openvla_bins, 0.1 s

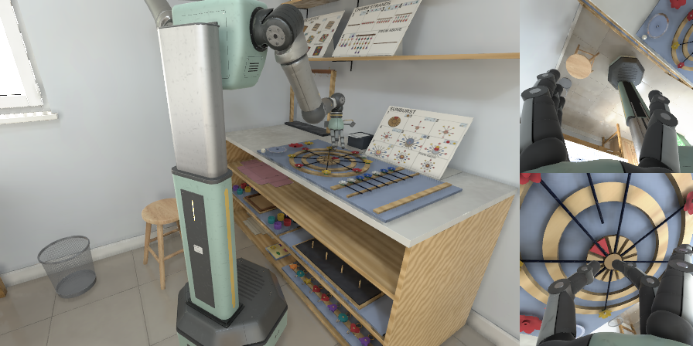R 390 -138 1418, -1 98 19, -8 19 -98, 17, tips 0 -18 145, 23 98 134, 0 16 147, -23 102 129. L -224 -600 1442, 1 92 38, 85 19 -50, 126, tips 0 76 145, 23 -74 147, 0 -74 147, -23 -74 147. Base. Camera 1308, -2 -92 -38

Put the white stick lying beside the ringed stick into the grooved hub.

150 132 129 125 120 126 34 128 128 128 128 128 128 128 128 128 128 128 128 128 128 128 128 128 128 255 128 128 128 128 128 128 128 128 128 128 128 128 128 128 128
